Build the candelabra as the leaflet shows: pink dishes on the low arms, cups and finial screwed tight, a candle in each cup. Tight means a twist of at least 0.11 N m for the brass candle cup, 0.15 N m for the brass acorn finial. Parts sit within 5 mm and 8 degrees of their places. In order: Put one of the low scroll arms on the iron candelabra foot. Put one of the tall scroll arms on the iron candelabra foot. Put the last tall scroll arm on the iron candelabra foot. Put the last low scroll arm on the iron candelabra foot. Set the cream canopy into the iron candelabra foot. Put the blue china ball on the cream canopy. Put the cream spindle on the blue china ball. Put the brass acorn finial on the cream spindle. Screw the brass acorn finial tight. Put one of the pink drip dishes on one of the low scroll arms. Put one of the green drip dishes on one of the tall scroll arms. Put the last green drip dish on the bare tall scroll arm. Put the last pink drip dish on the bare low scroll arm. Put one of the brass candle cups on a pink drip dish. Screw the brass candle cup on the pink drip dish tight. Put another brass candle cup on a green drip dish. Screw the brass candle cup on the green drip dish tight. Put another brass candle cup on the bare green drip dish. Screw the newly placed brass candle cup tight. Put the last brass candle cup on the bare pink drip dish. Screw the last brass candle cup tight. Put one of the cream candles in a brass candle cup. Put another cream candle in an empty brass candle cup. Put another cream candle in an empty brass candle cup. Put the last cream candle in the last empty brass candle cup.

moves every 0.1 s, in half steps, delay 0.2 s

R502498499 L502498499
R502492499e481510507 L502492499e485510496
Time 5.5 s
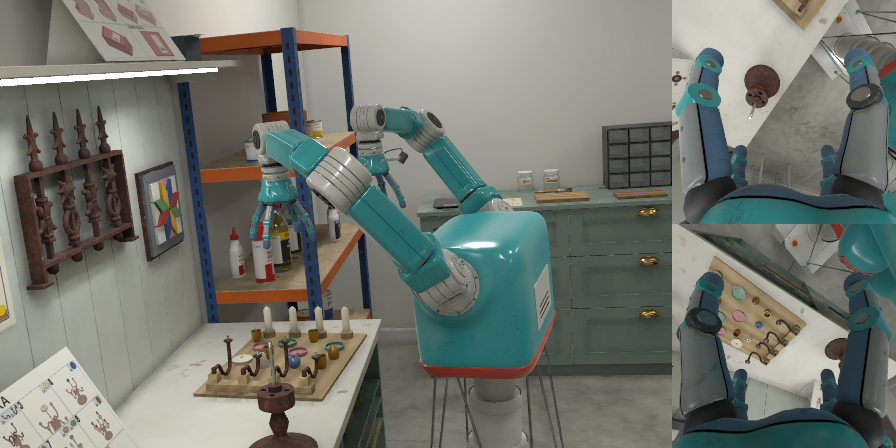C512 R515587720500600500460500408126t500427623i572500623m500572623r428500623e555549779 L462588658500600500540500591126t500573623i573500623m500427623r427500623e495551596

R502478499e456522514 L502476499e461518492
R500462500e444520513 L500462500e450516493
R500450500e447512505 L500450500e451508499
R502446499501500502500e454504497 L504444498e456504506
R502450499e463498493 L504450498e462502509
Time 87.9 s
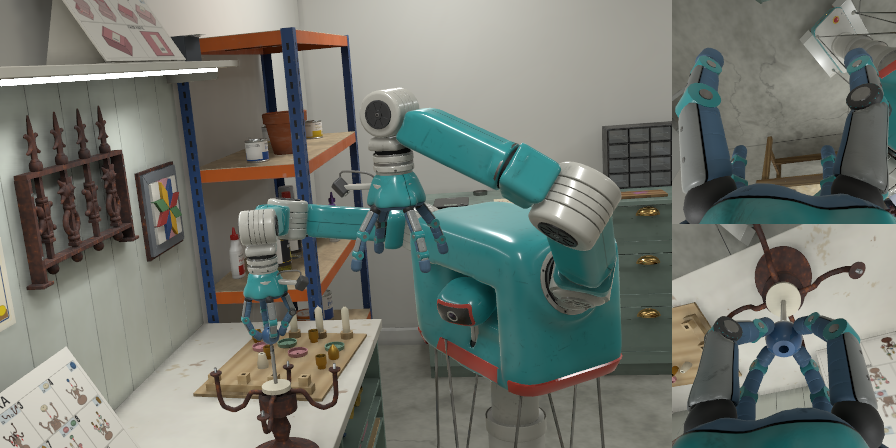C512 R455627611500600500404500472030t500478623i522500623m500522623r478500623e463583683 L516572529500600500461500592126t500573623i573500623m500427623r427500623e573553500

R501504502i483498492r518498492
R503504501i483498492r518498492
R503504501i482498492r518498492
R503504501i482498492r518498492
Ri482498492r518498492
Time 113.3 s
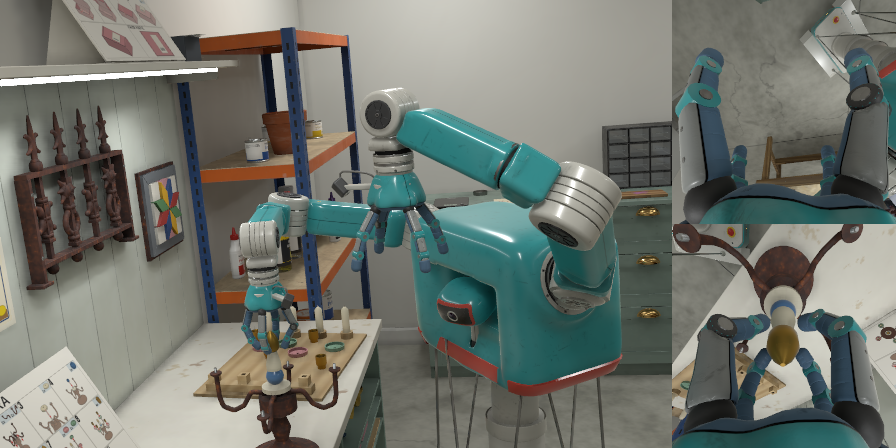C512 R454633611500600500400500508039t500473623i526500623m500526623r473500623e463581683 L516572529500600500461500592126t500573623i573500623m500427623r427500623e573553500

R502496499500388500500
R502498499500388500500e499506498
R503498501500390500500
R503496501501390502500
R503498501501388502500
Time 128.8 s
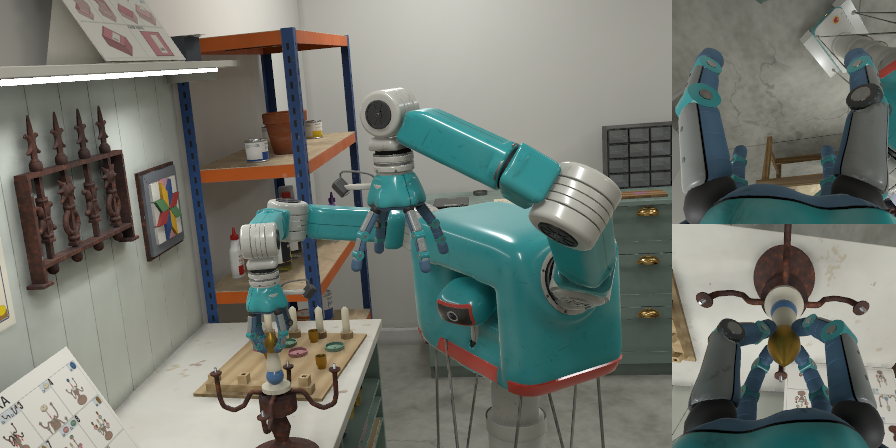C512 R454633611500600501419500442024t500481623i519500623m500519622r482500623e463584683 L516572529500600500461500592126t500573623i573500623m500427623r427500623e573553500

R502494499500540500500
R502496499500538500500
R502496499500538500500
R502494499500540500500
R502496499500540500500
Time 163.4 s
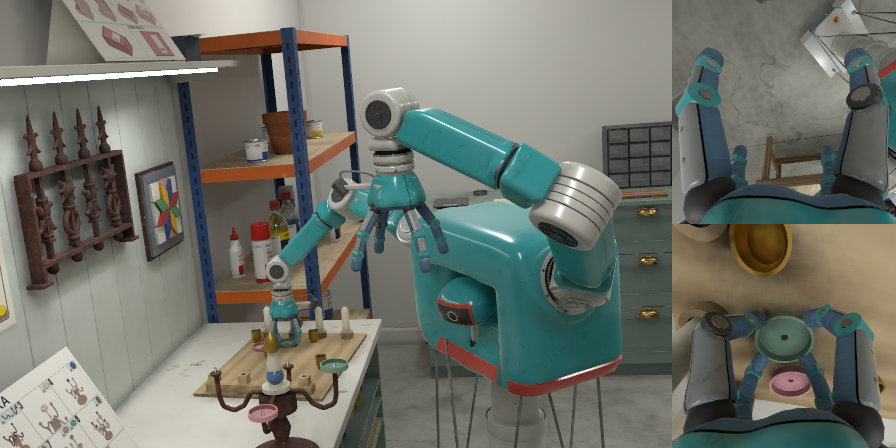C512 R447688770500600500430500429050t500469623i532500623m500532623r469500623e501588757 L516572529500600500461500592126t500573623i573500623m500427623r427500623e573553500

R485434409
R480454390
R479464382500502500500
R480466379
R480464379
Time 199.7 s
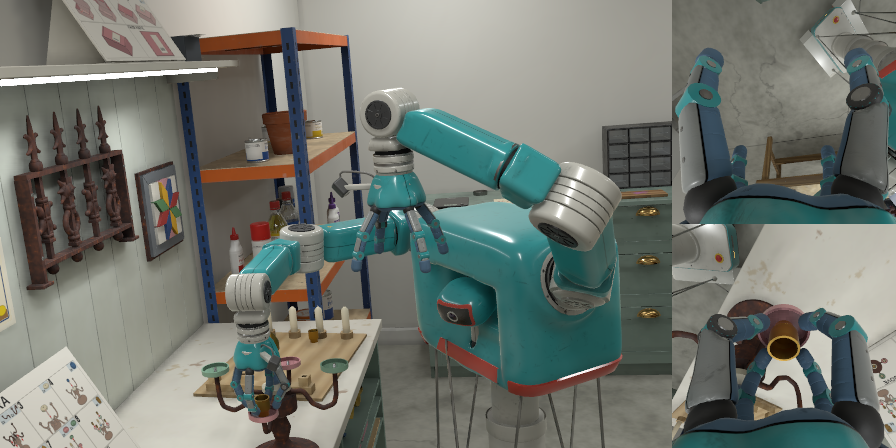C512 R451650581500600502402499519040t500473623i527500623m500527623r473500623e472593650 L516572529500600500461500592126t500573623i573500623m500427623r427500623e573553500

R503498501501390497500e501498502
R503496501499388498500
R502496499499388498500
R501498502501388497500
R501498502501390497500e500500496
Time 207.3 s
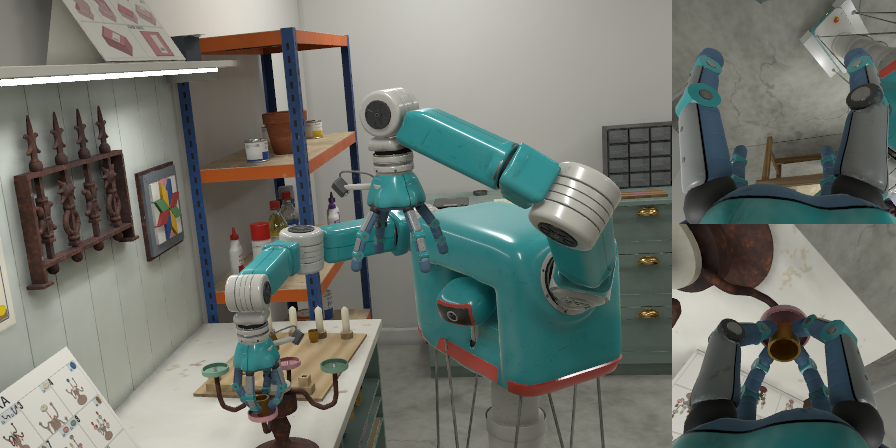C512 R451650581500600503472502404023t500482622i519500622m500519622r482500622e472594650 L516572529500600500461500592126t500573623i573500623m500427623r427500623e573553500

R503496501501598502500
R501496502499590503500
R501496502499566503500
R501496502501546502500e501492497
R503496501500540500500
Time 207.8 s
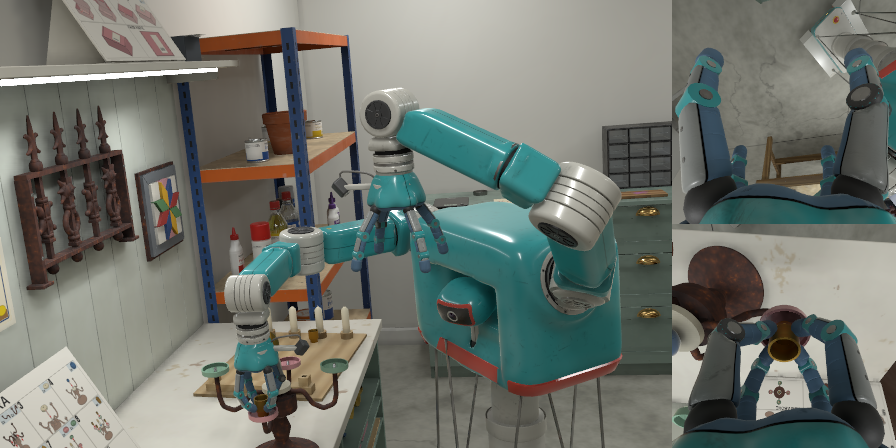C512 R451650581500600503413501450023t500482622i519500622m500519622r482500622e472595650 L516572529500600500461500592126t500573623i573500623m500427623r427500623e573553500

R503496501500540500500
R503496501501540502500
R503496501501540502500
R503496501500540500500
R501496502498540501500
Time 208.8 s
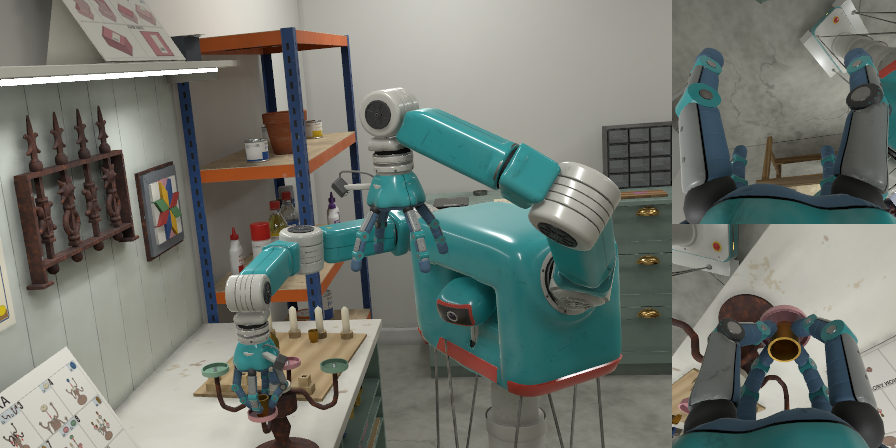C512 R451650581500600503403499523023t500482622i519500622m500519622r482500622e472594650 L516572529500600500461500592126t500573623i573500623m500427623r427500623e573553500

R503496501500516500500i482499490r517499491
R503496501500514500500i482499490r517499491
R503496501500514500500i482498491r517498492e501494502
R503496501500514500500i482498491r517498492
R503496501500500500500i482498491r517498492
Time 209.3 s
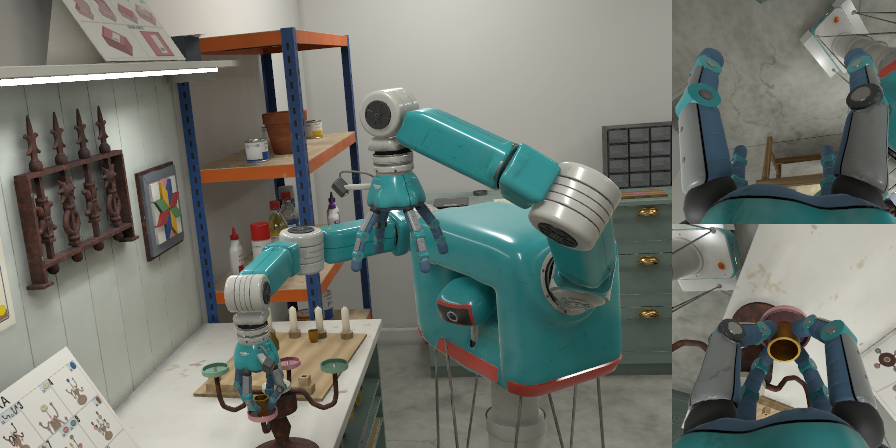C512 R451650581500600503409499542023t500482622i518500622m500518622r482500622e472594649 L516572529500600500461500592126t500573623i573500623m500427623r427500623e573553500

Ri482498491r517498491
Ri482498491r517498491
Ri482498491r517498491
Ri482498490r517498491
Ri482498490r517498491
R501496502500510500500i482498490r517498491
R501496502500526500500i482498491r517498491
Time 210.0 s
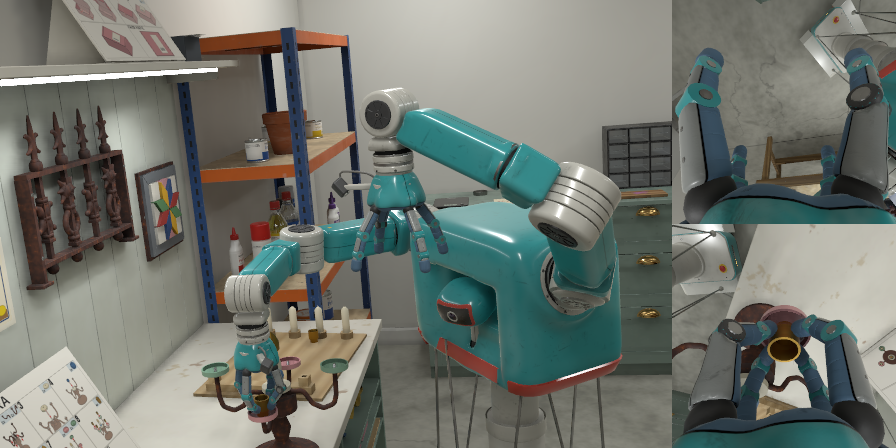C512 R451650581500600503410499543023t500482622i518500622m500518622r482500622e472594649 L516572529500600500461500592126t500573623i573500623m500427623r427500623e573553500

R503496501499534503500i482498491r517498491
R503496501499536503500i482498491r517498491
R503496501500528500500i482498491r517498491
R503496501500514500500i482498490r517498491
R503496501500504500500i482498490r517498491
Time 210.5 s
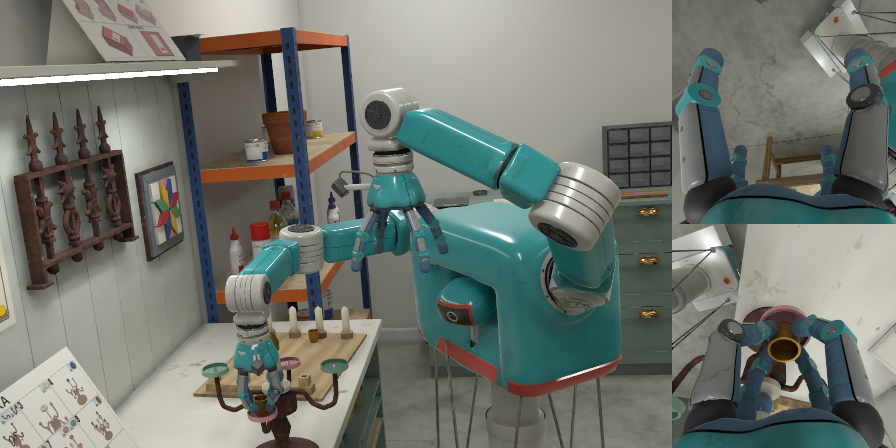C512 R450650581500600502423498564023t500482622i518500622m500518622r482500622e472594650 L516572529500600500461500592126t500573623i573500623m500427623r427500623e573553500

Ri482498491r517498491
Ri482498491r517498491
Rt500512494i483498492m500483492r516498492
Rt500506497i491499496m500492496r508499496
Rt500499500i499500500m500500501r500500501
Rt500498500i501500500m500501500r498500500
Rt500497500i503500500m500503500r497500500
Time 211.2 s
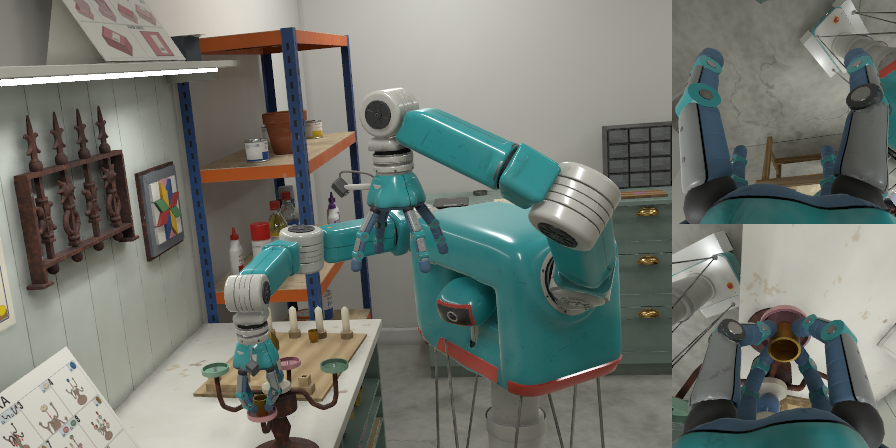C512 R451650581500600503425498566024t500481622i519500622m500519622r481500622e472594650 L516572529500600500461500592126t500573623i573500623m500427623r427500623e573553500

R503496501t500497499i503500499m500504499r496500499
Rt500494500i506500500m500506500r495500500
Rr495500501
Rt500496501m500504501r496500501
Rr497500501
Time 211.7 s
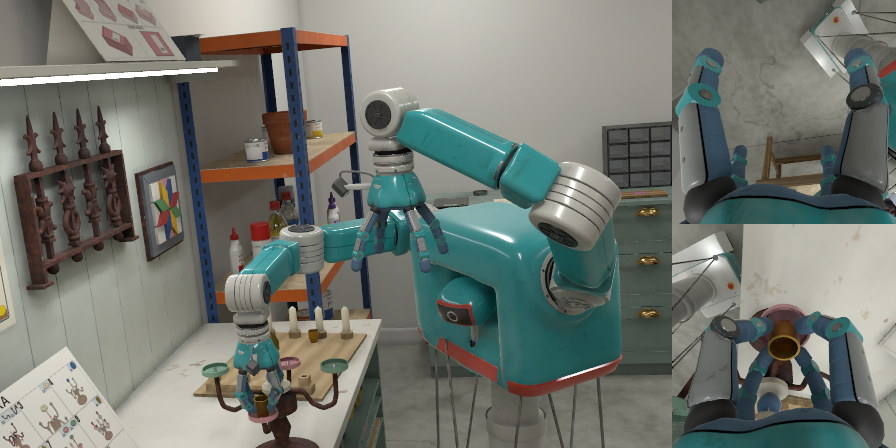C512 R451650581500600503425498566034t500476622i524500622m500524622r477500622e472594650 L516572529500600500461500592126t500573623i573500623m500427623r427500623e573553500

hold
hold
R501470502t500499500i502500500m500502500r498500500
R502438504
R502404508t500499500
R502384519
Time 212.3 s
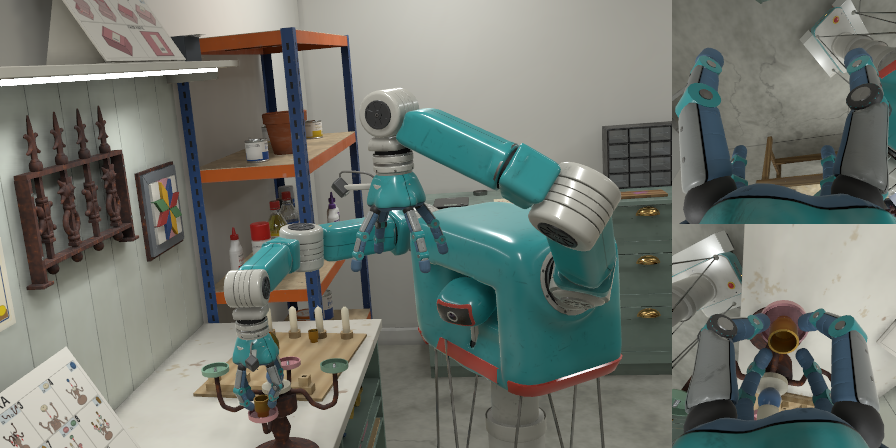C512 R451644581500600503425498566041t500473623i527500623m500528623r472500623e472591650 L516572529500600500461500592126t500573623i573500623m500427623r427500623e573553500

R499380540e494436538
R498392565e485438561
R493420596500500500500
R493454619
R491490629500498500500
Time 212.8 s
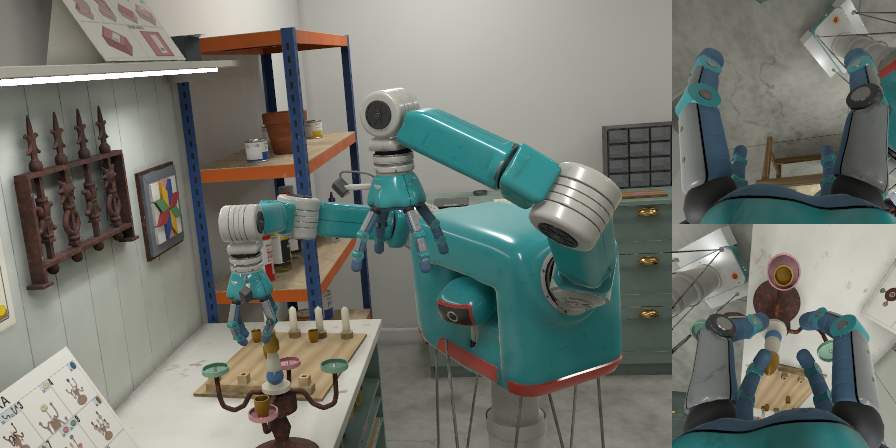C512 R450616595500600502425498566043t500472623i528500623m500528623r472500623e469576664 L516572529500600500461500592126t500573623i573500623m500427623r427500623e573553500

R491516630
R492530628
R492538626e504520629
R492540626e515518624
R492542626e526516619
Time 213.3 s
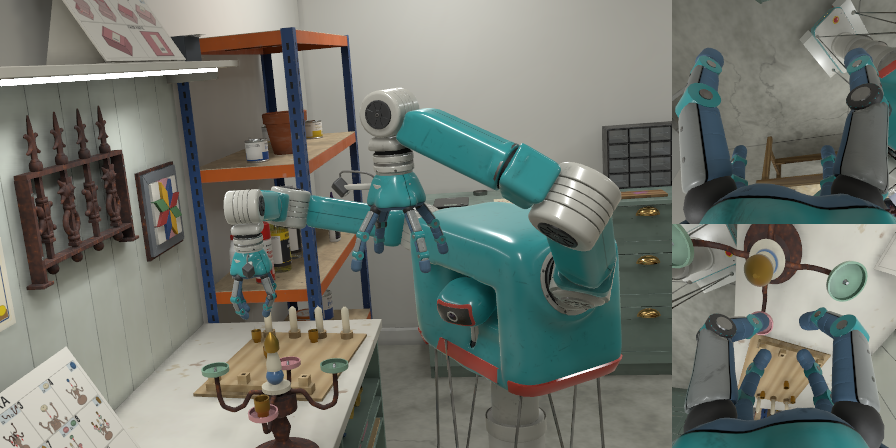C512 R446621630500600502425499566043t500472623i528500623m500528623r472500623e464579699 L516572529500600500461500592126t500573623i573500623m500427623r427500623e573553500

R491542624500498500500
R491542624
R492540626
R492540626500500500500
R491540624
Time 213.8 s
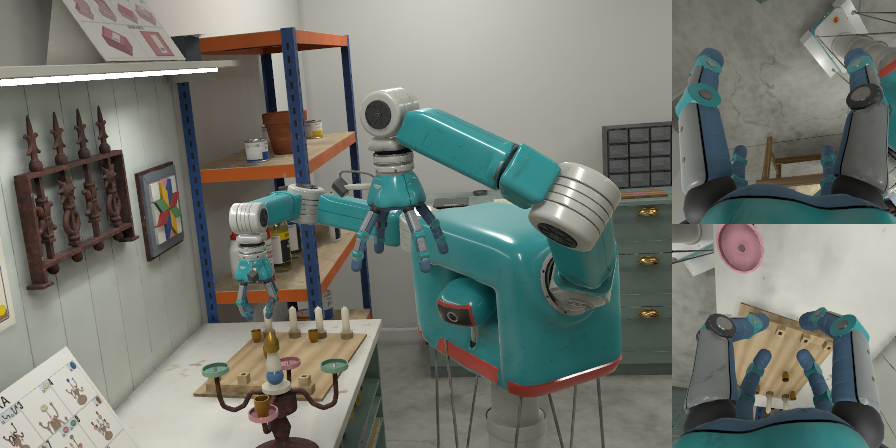C512 R444632661500600501424499565043t500472623i528500623m500528623r472500623e472583724 L516572529500600500461500592126t500573623i573500623m500427623r427500623e573553500

R491540624
R491540624
R491540624500498500500
R491540624
R491540624
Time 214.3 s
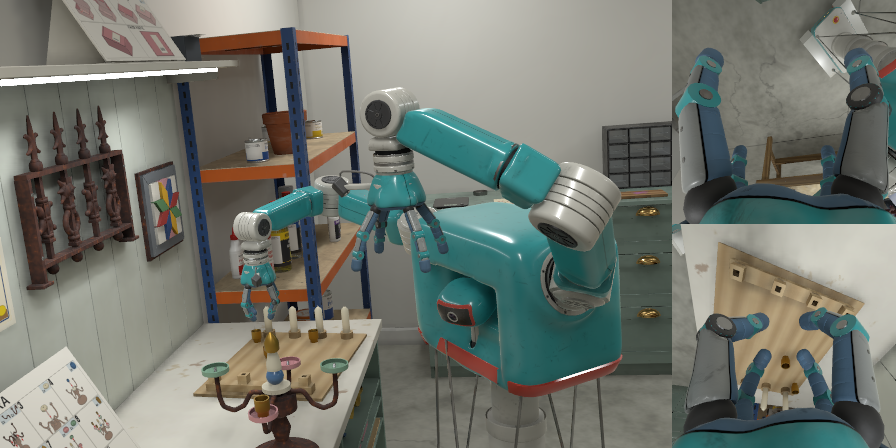C512 R441643695500600501424499565043t500472623i528500623m500528623r472500623e489583746 L516572529500600500461500592126t500573623i573500623m500427623r427500623e573553500

R489540625500500500500
R489542625
R490548622498500501500
R491556615
R493574592500498500500
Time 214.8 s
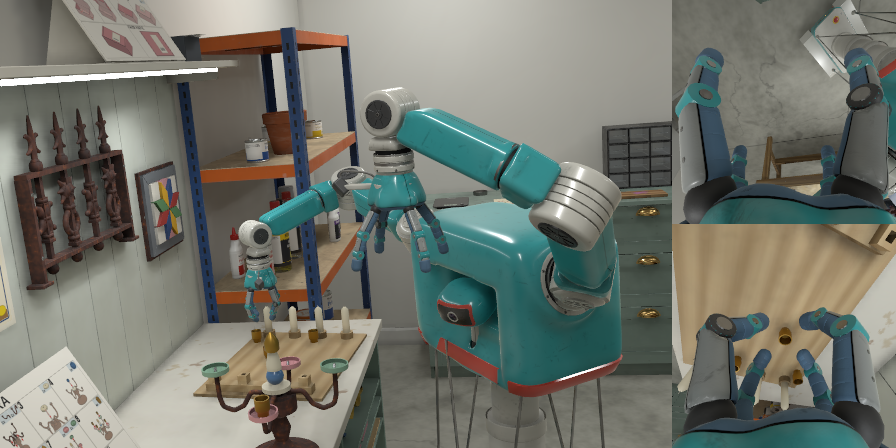C512 R437657733500600500423500564043t500472623i528500623m500528623r472500623e503580756 L516572529500600500461500592126t500573623i573500623m500427623r427500623e573553500

R495588564
R497580535
R499560512e481522493
R500530500e488510494
Re496500497
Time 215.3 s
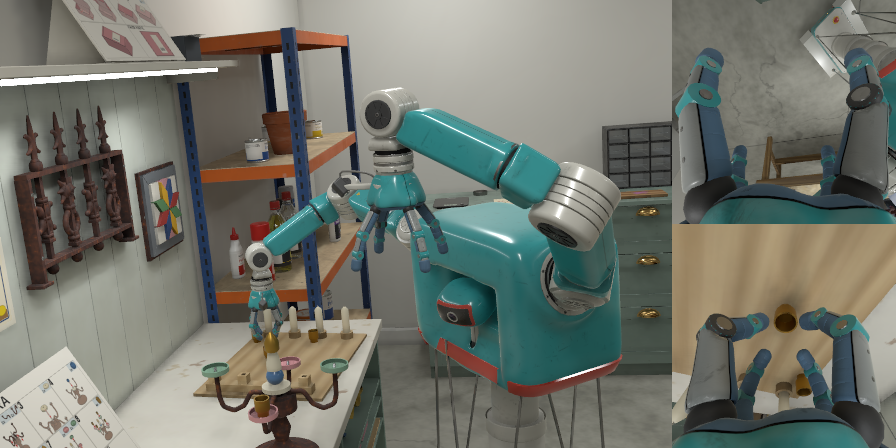C512 R436678748501600500423501564043t500472623i528500623m500528623r472500623e499587755 L516572529500600500461500592126t500573623i573500623m500427623r427500623e573553500

hold
R502496499
hold
hold
R500512500
R497526499t500504500i497500500m500496500r504500500
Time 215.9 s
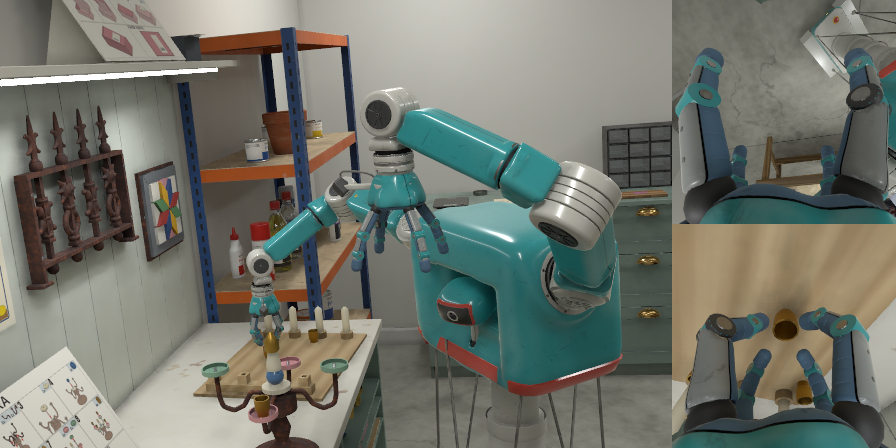C512 R436679748500600500423500564043t500472623i528500623m500528623r472500623e498587755 L516572529500600500461500592126t500573623i573500623m500427623r427500623e573553500

R497532499t500512500i489500500m500488500r512500500
R498528501r512500500
R501514502t500505500i490500500m500495500r506500500
Rt500499500i495500500
Rt500504498i496500498m500493497r507500497
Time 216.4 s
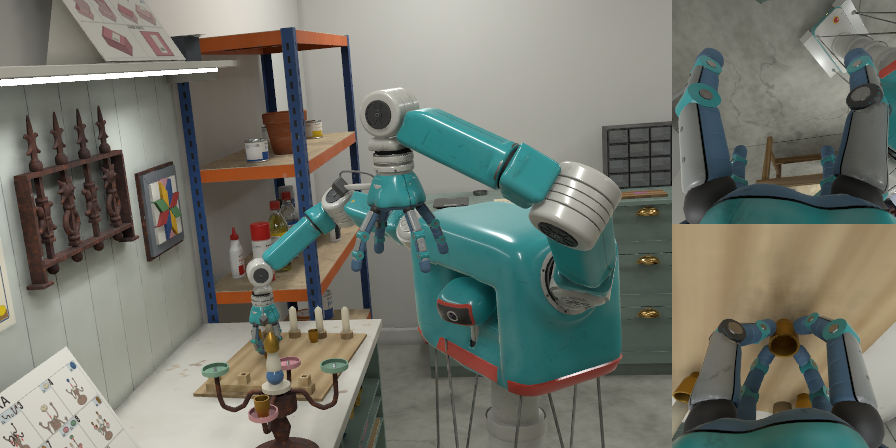C512 R435686748500600500423500564026t500481624i520500623m500521624r480500624e496591754 L516572529500600500461500592126t500573623i573500623m500427623r427500623e573553500

Rt500511495i488500494m500484493r516500493
R502500499t500513494i484500491m500482491r519500490
hold
Rm500483492r518500491
Rt500512495i484500492m500483492
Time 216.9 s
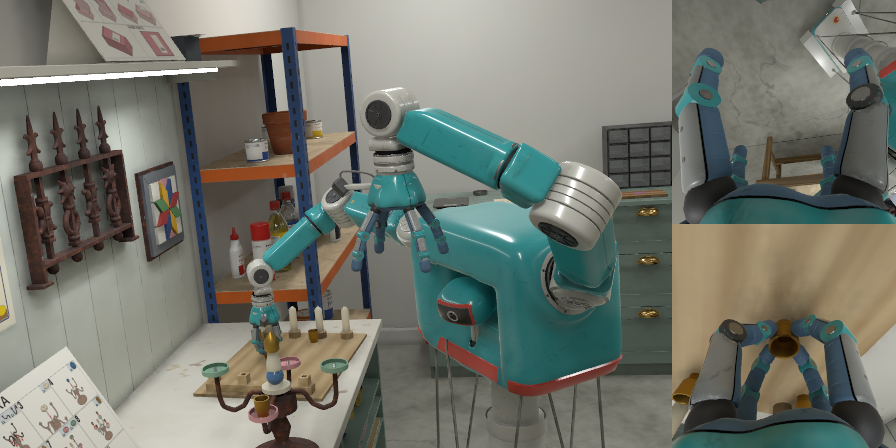C512 R435686748500600500423500564023t500482623i518500622m500519623r481500623e496591754 L516572529500600500461500592126t500573623i573500623m500427623r427500623e573553500

Rt500512494m500482491
R500500500i483500492r518500491
Rt500513494m500481491r519500491
Ri482500491m500480490r520500490
Rt500515492i480500489m500478488r522500488
Rt500516492i479500489m500477488r523500488
R503486501500496500500
R503460501500490500500m501477488
R504430489501470502500
R509404472501440502500
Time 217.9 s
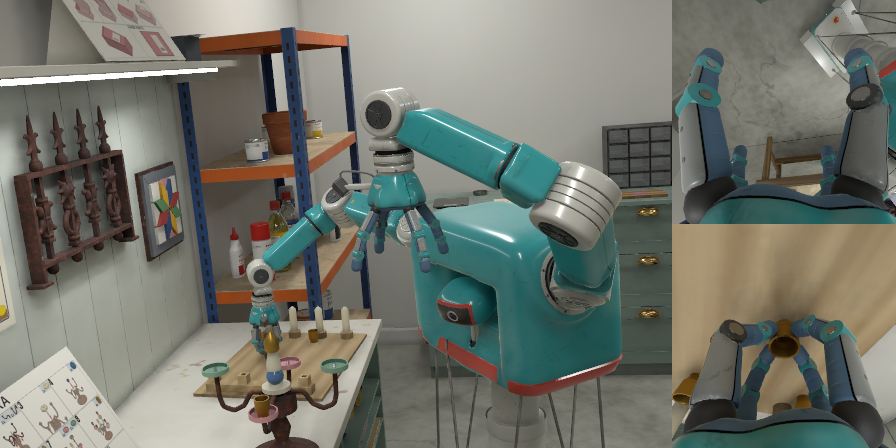C512 R436685748500600500422500563023t500483623i518500622m500519623r482500623e496591754 L516572529500600500461500592126t500573623i573500623m500427623r427500623e573553500

R515404448500418500500
R521426423500410500500
R524450411500408500500
R526464406502406499500
R526474406502406499500
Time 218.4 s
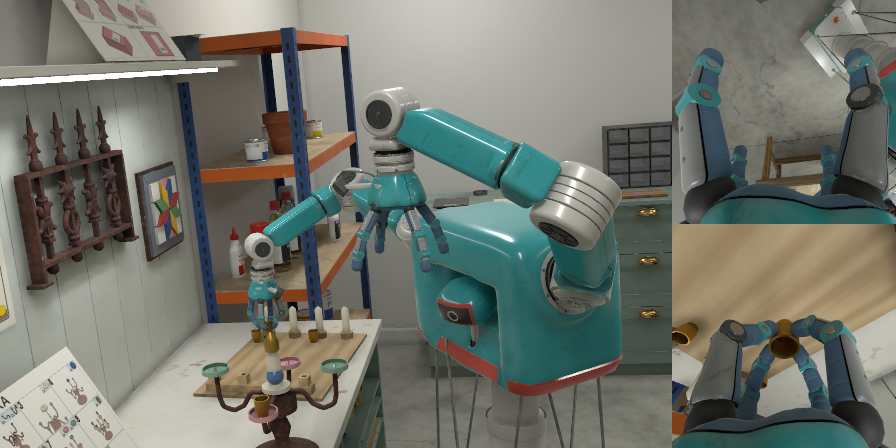C512 R438665737499600500401499510023t500483623i518500622m500519623r482500623e503581756 L516572529500600500461500592126t500573623i573500623m500427623r427500623e573553500

R525478408499406498500
R523478414499406498500
R522476416500406500500
R523476418500406500500
R523478418500406500500e468506480
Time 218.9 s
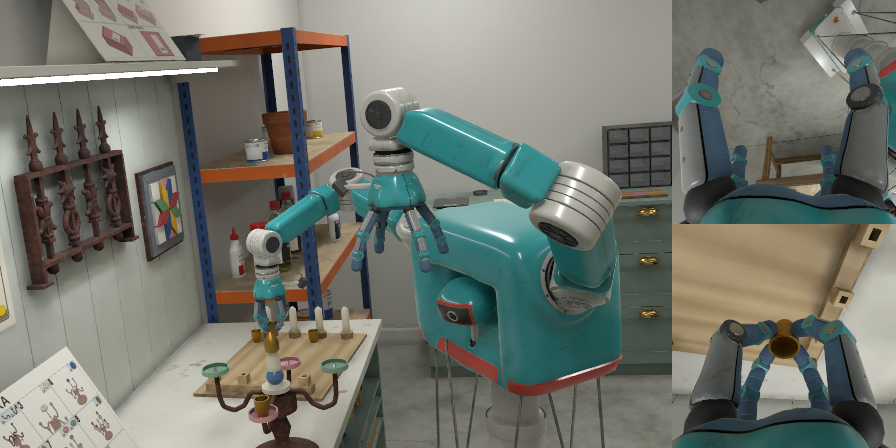C512 R445657709500600500436500423023t500483623i518500622m500519623r482500623e499582754 L516572529500600500461500592126t500573623i573500623m500427623r427500623e573553500

R521478419500406500500i480500489m501477488r523500487
R522478421500406500500m501477488
R523480423500406500500m501477488
R523480423500406500500m501477487
R525478422500406500500m502477487
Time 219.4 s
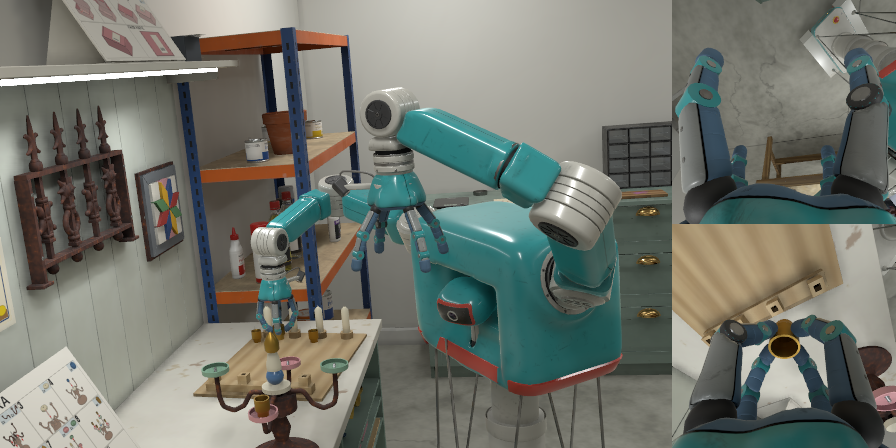C512 R451652689500600500511500401023t500483623i518500622m500519623r482500623e491584749 L516572529500600500461500592126t500573623i573500623m500427623r427500623e573553500

R525478422500406500500m502477487e456506455
R527478423500408500500m502477487
R529478422500406500500m502477487
R531478421500406500500m502477487
R532476423500406500500m502477487
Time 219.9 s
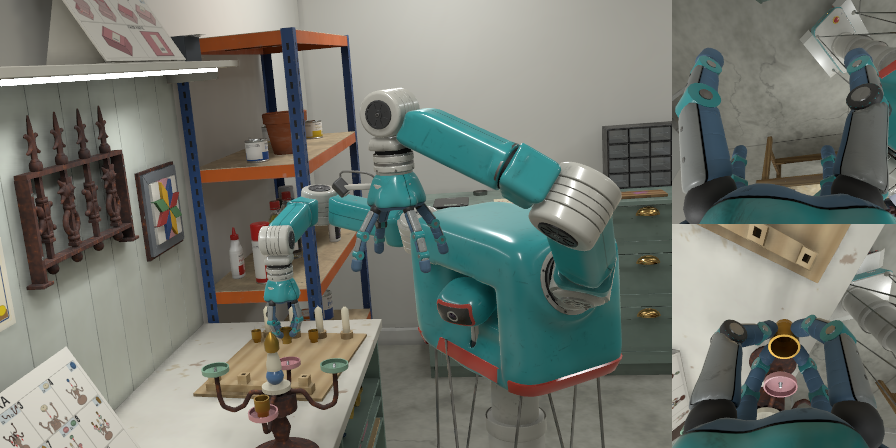C512 R457646668500600500584500446023t500483623i518500622m500519623r482500623e479587737 L516572529500600500461500592126t500573623i573500623m500427623r427500623e573553500

R535476421500406500500m502477487
R537478420500406500500m502477487
R541476418500406500500m502477487e467496418
R544474417500406500500m502477487
R548474415500406500500m502477487
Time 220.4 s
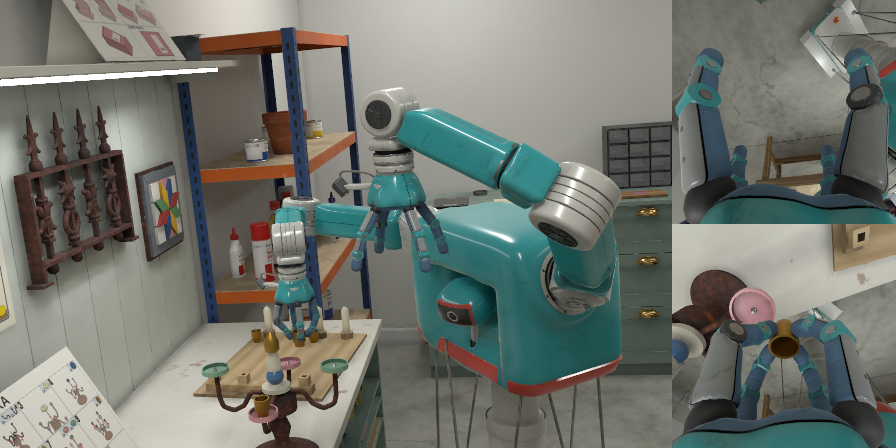C512 R466641646500600500595500532023t500483623i518500622m500519623r482500623e468590719 L516572529500600500461500592126t500573623i573500623m500427623r427500623e573553500

R551474411500406500500t500516491m502477487
R552472409498408501500m502477487
R554472405498412501500m502477487
R546484420500428500500m502477487
R531504450500450500500i480501490m502477488
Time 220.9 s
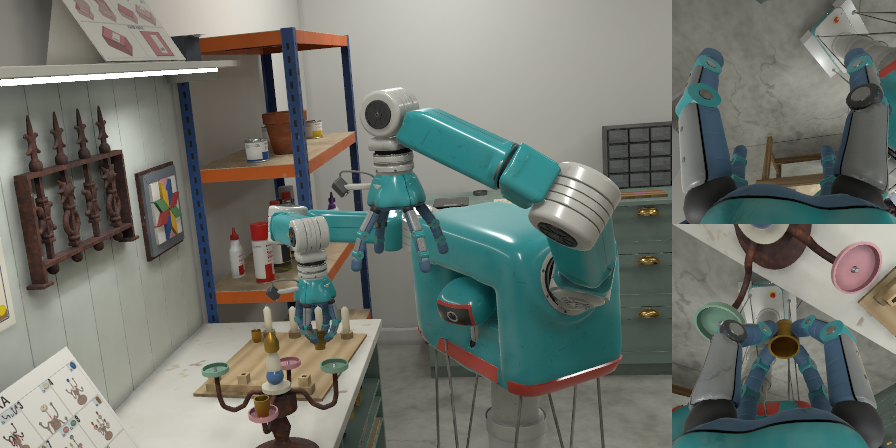C512 R480634619500600500528500596023t500483623i518500622m500519623r482500623e462589686 L516572529500600500461500592126t500573623i573500623m500427623r427500623e573553500

R516514477500472500500m502477487
R505508493m502477487
Rm502477487
R503496501498500501500m503477487r523501487
Rm503477487r523501487
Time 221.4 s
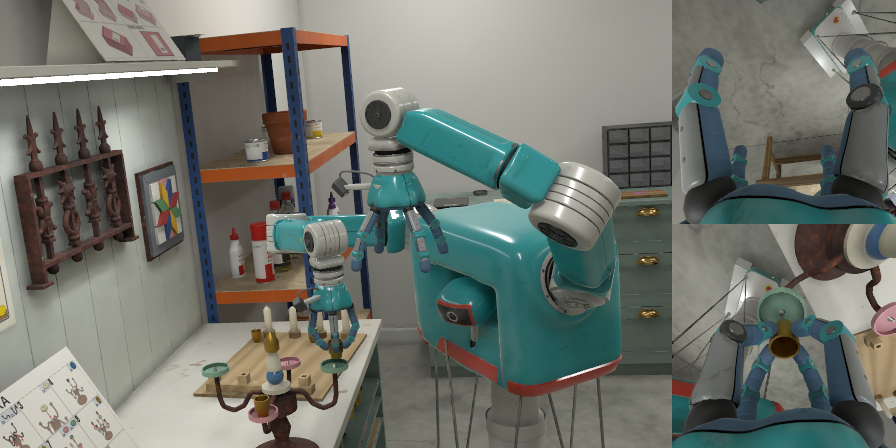C512 R486635609500600500495500600023t500483623i518500622m500519623r482500623e463590677 L516572529500600500461500592126t500573623i573500623m500427623r427500623e573553500

R501498502m503477487r523501487
R499498498m503477487r523501487
R499500494502500504500m503477487r523501487
R498502492501500506500m503477487r523501487
R498502492m503477487r523501487
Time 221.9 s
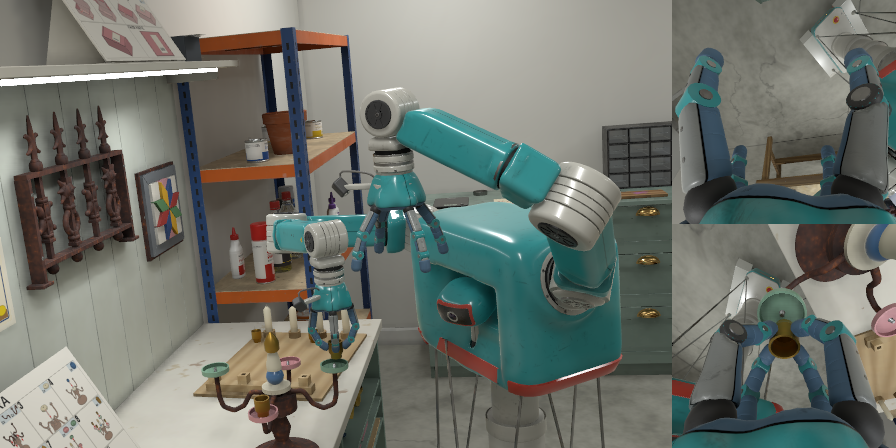C512 R486635609500600500495500600023t500483623i518500623m500519623r482500623e463590678 L516572529500600500461500592126t500573623i573500623m500427623r427500623e573553500

R498502492i480501490m503477487r523501487
R498504496i480501490m503477487r523501487
R499506498i480501490m503477487r523501487
R502506499t501516491m503477487r523501487
R503504501t501516491i480501489m503477487r523501487
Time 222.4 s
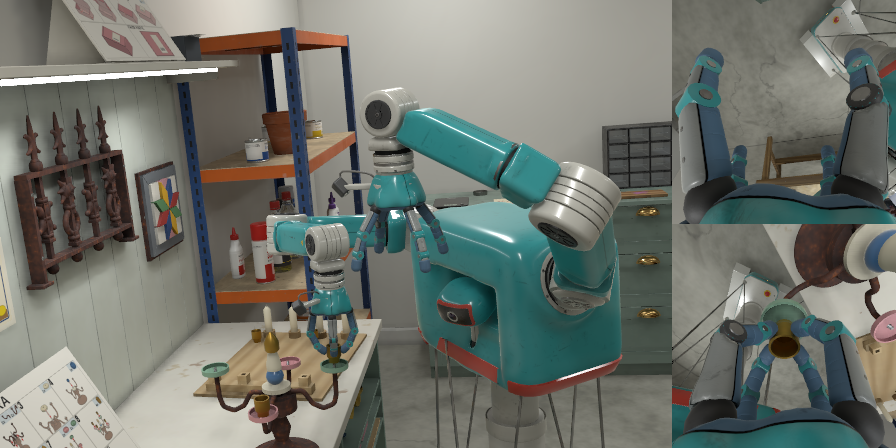C512 R485637607497600500495500600023t500483623i518500623m500519623r482500623e463591675 L516572529500600500461500592126t500573623i573500623m500427623r427500623e573553500

R501504502t501516491i480501489m503477487r523501487
R501504502t501516491i480501490m503477487r523501487
R503502501t501516491i480501489m503477487r523501487
Rt501516491i481501490m503477487r523501487
Rt501516491i480501489m503477487r523501487
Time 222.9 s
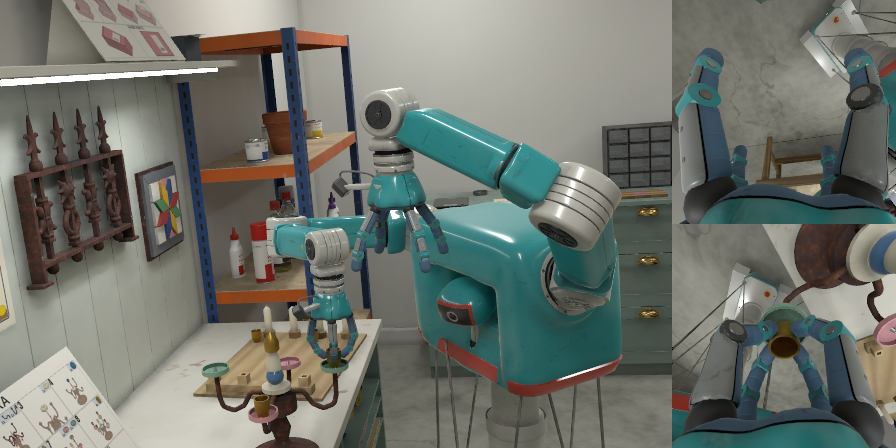C512 R485638607497600500495500600023t500483623i518500623m500519623r482500623e463592676 L516572529500600500461500592126t500573623i573500623m500427623r427500623e573553500

Rt501516491i480501489m503477487r523501487
R501500502500510500500t501516492i481501490m503477488r522501488e500496500
R500500500499550498500t501516492i481501490m503478488r522501488e501490502
R500500500497588499500t501515492i481501490m503478488r522501488
R501500502498604501500t501515492i481501490m503478488r522501488
R501500502496608502500t501515492i481501490m504478488r521501488
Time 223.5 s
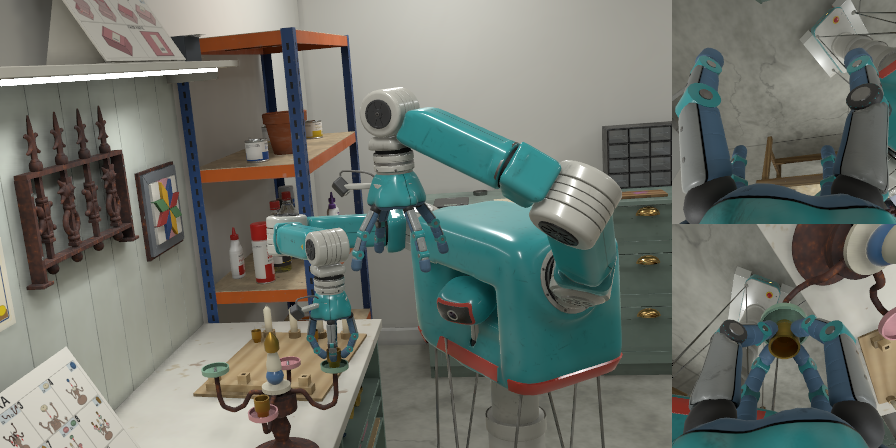C512 R485639607498600500520500598022t500483623i518500622m500519623r482500623e463590676 L516572529500600500461500592126t500573623i573500623m500427623r427500623e573553500

R503500501496610500500t501515492i482501490m504478488r521501488
R503500501496610500500t501515492i482501491m504478488r521501489
R503500501497608499500t501515492i482501491m504478488r521501489
R503500501497608499500t501515492i482501491m504478488r521501489
R502500499497608499500t501515492i482501491m504478488r521501489e501488502
